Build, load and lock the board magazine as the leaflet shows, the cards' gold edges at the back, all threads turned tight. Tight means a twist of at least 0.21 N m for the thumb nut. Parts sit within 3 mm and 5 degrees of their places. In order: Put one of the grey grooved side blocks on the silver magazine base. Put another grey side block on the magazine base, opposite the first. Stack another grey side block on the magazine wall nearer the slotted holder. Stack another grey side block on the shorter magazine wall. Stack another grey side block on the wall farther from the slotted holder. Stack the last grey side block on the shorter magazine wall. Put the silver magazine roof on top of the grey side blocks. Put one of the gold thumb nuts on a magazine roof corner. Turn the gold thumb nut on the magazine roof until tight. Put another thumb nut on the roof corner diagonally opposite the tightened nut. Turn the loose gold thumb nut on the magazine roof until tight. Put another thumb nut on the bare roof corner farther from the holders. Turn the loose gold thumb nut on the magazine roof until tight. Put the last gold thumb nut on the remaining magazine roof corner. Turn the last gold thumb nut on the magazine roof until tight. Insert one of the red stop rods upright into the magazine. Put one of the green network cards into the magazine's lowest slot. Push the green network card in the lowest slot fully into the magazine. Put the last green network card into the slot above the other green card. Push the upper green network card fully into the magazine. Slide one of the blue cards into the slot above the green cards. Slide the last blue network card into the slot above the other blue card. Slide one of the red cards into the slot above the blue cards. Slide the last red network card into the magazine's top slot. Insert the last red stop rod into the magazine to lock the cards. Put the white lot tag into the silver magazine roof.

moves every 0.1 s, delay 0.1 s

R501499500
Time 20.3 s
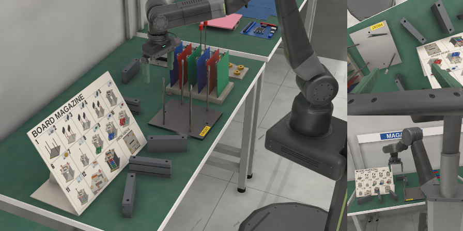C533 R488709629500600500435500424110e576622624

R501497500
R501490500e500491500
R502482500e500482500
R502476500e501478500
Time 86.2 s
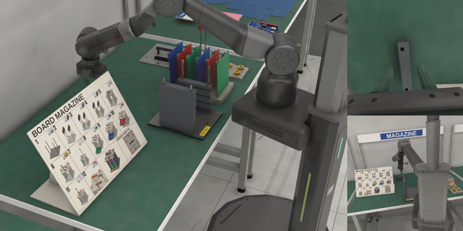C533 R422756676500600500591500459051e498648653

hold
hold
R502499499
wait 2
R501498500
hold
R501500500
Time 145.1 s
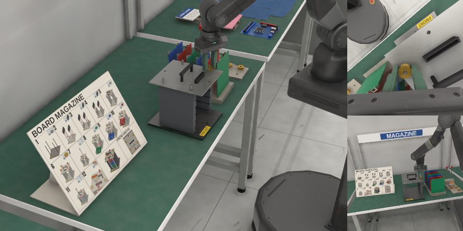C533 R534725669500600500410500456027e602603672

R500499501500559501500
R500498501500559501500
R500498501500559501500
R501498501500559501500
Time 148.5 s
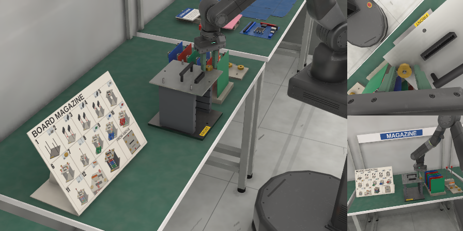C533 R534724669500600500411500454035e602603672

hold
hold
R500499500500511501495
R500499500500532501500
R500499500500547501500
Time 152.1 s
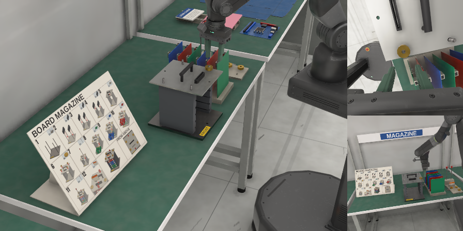C533 R541717678500600500416500555042e611598678

R535494551500481500500
R534497551500480500500
R532503551501478500500
R530509552501477499500
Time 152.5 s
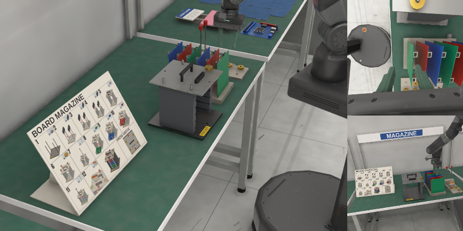C533 R555715700499600500404499528042e622593687

R526515551501477499500
R523521550500476500500
R520527549500475500500
R518532547501474500500
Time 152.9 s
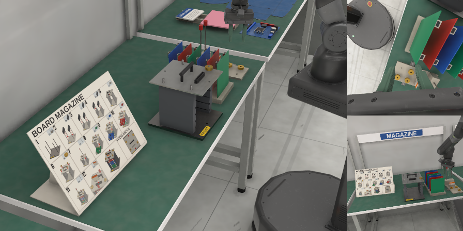C533 R567721723499600499400499492042e622593695

R515537545501474500500
R513541544501475500500
R511544541501476500500
R510546537501478500500
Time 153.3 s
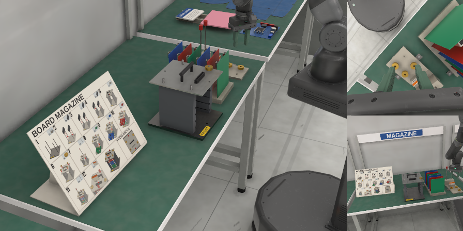C533 R574737743499600499411499455042e610600709

R508546530501483500500
R506543521501488500500
R503533511501493500500
R502522504501497500500
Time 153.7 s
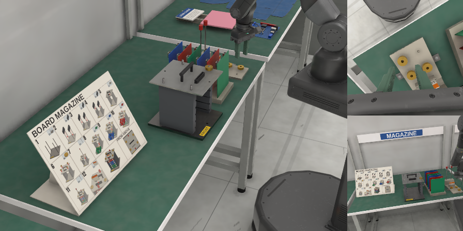C533 R577757756500600499426499433042e596613725

R501511501
hold
hold
hold
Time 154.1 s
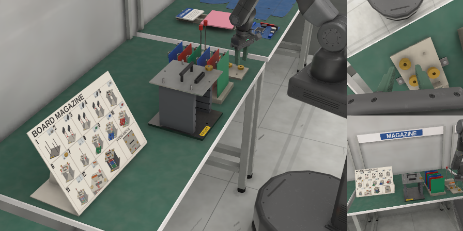C533 R577763757500600500428500431042e592618729

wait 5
R501508498
R501517498
R501520499
R501517499
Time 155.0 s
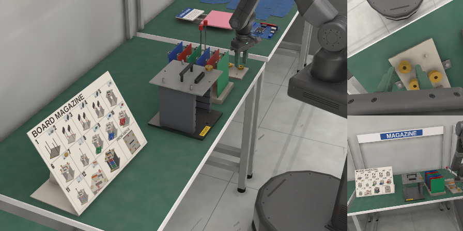C533 R577768757500600500428500431042e590621730

R501510499
hold
hold
R501499500500499500481
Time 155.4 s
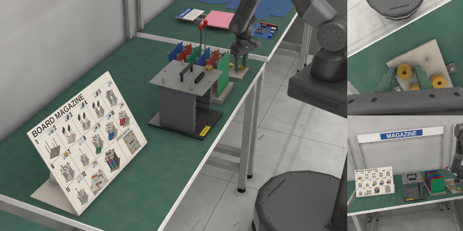C533 R577772757500600500428500431042e587625732

hold
hold
hold
hold
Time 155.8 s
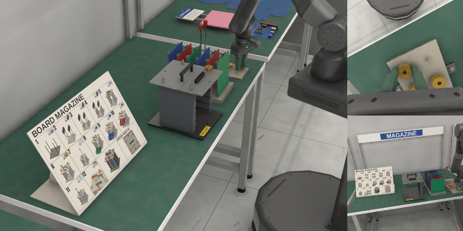C533 R578772757500600500428500430027e587625732

hold
hold
R501499499500500500495
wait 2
R500493500
R500487499
R501481497500498500500
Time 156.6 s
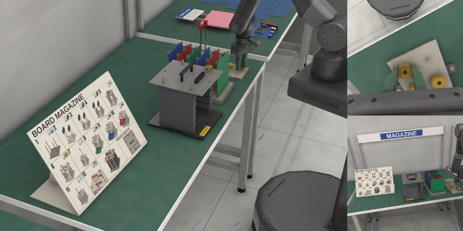C533 R578771757500600500428500430027e587624731

R500477493500494500500
R499470481500482500500
R497464467500469500500
R496462456500459500500
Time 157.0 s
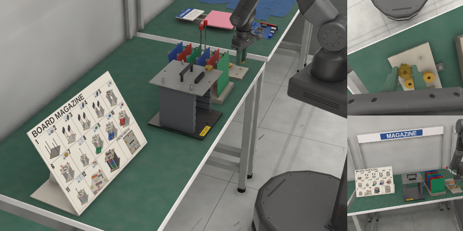C533 R577761753500600500438500421027e593615725

R495463450500452500500
R494465447500449500500
R493467446499447500500
R489468446499446500500
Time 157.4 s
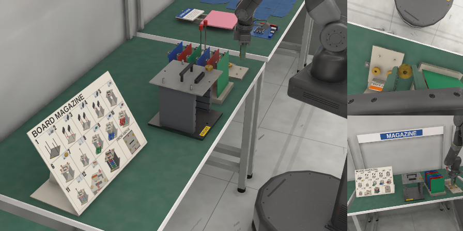C533 R575744732500600501504501400027e604602705

R484468447500447500500
R479468449500447500500
R474468451499447500500
R469468453499448499500
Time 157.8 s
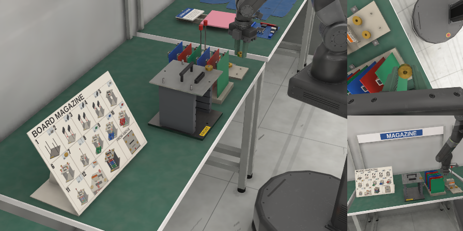C533 R568730708499600501576501435027e617595690

R466469454499448500500
R464470456499449500500
R461471457500451500500
R459472459500452500500
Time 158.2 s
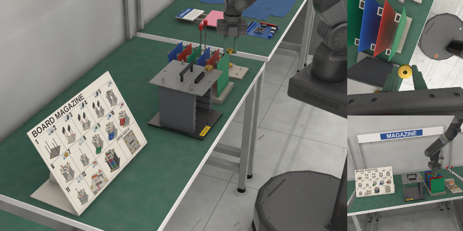C533 R554717688500600500600500509027e620594682

R459473461499452500500
R458476462499453500500
R456480462499454501500
R454486463499456501500
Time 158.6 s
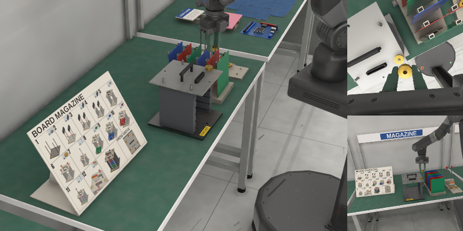C533 R535705670500600500568499573027e613597676

R454492464500458500500
R454504467500462500500
R455515472499468501500
R461526479499477501500
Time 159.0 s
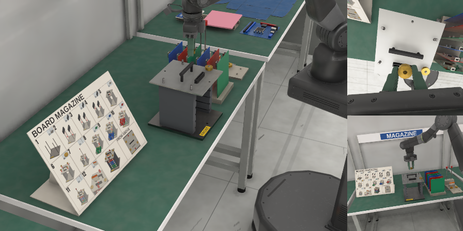C533 R514702653501600501511499599027e598607667

R468531486500485501500
R478528493500492501500
R488520497
R496510500
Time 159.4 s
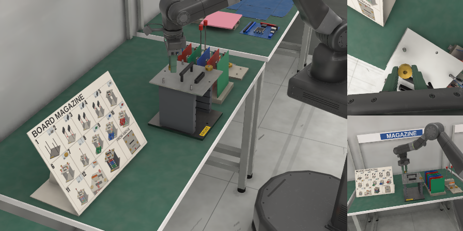C533 R499714646500600501485500599027e584619661

hold
hold
hold
hold
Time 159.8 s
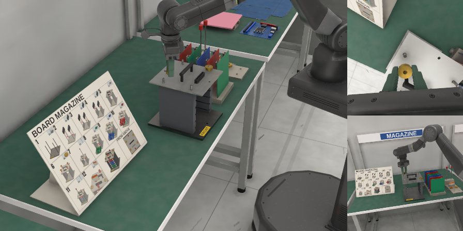C533 R498717646500600500485500599027e582621660

hold
hold
hold
R502499501
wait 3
R495500499
R488502499
R486503499
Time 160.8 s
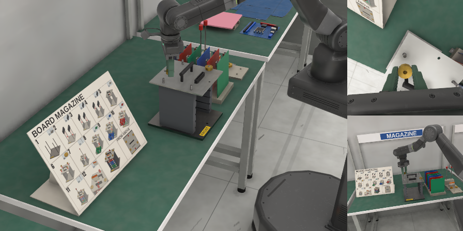C533 R497717646500600500485500599027e581622660

R489502499
R495503500
R499505500
R501506500
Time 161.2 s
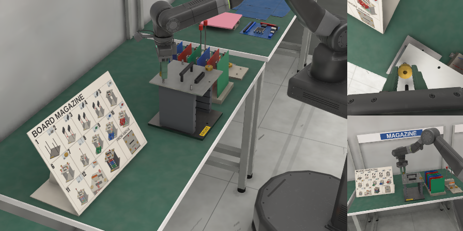C533 R492719646500600500485500599027e578626660

R502506500
R502503500
hold
hold
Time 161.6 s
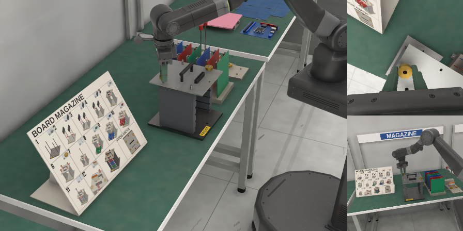C533 R492722646500600500485500599027e577627659

R501502500
R501505500
R501506501
R501504501500504500500
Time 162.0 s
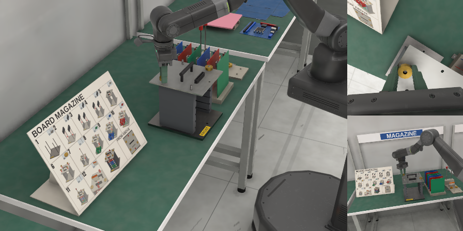C533 R492724646500600500485500599027e576628659

R501502500500524500500
R501503500500547500500
R501503500500557500500
R501503500500559500500
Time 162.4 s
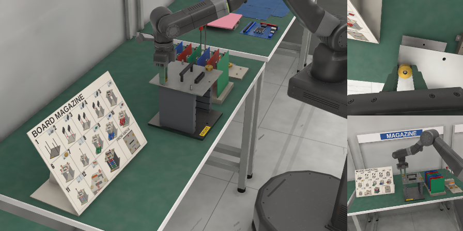C533 R492724646500600500532500595027e576628659

R501503500500560500500
R501502500500560500500
R501502500500559500500
R501502500500559501500
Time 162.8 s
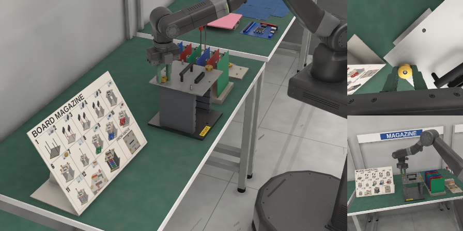C533 R492724646500600500594500534027e576629659

R501502500500560501500
R501502500500560500500
R501502500499559500500
R501502500499559500500
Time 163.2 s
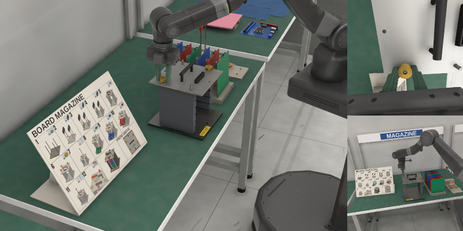C533 R492724646500600500585500448027e576629659

R501502500500560500500
R501502500500560500500
R501502500499559500500
R501502500500559500500
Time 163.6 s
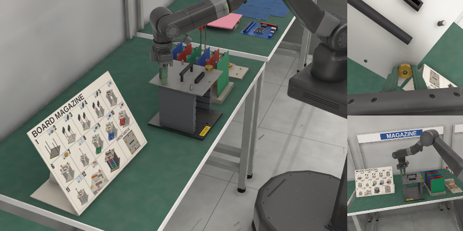C533 R492724646500600500512500401027e576629659

R501502500500560500500
R501502500499560501500
R501502500499559501500
R501502500500559500500
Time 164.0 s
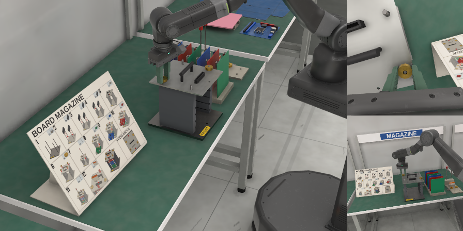C533 R492724646500600500430500429027e576629659

R501502500500560500500
R501502500499556500500
R501502500499534500500
R501502500500512501500
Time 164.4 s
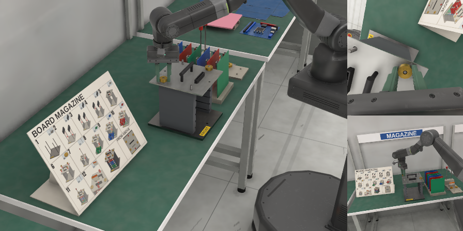C533 R492724646500600500400500503027e576629659

hold
hold
R501500500500500500510
R501499499500496500500
R501499499500476500500
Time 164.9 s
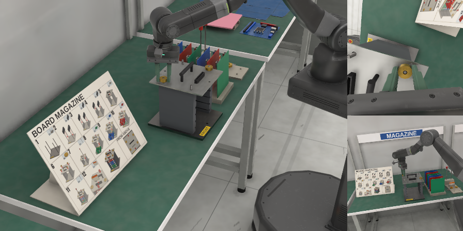C533 R492724646500600500400500508027e576629659

R501499500500455500500
R502499501500447500500
R502499501500445500500
R501498500500444500500
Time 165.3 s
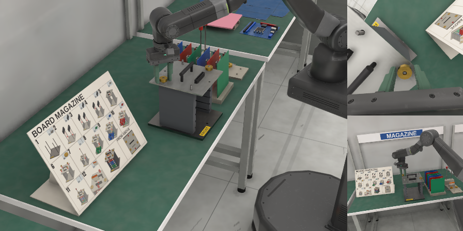C533 R492724645500600500412500453037e576628659

R501499500500444500500
R501499500500444500500
R501499501500444500500
R502499501500444500500
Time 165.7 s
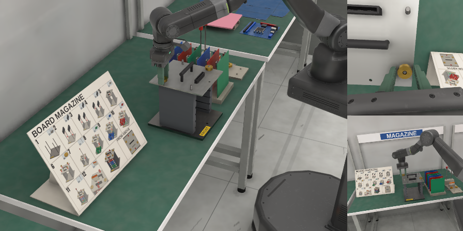C533 R492724645500600500478500403037e576628659

R502499500500444500500
R501499500500444500500
R501499500500444500500
R501499500500444500500
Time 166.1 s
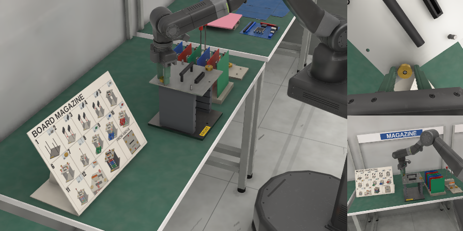C533 R492724646500600500559500419037e576628659

R501499500500444500500
R502499500500444500500
R502499501500444501500
R501499501500444501500
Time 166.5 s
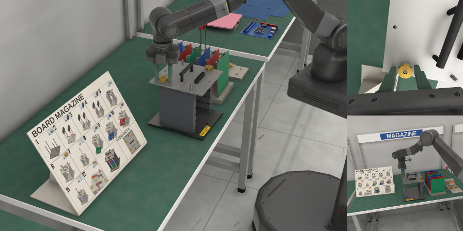C533 R492724645500600500600500492037e576628659

R501499500500444500500
R501499500500445500500
R501499500500445500500
R502499501500444500500
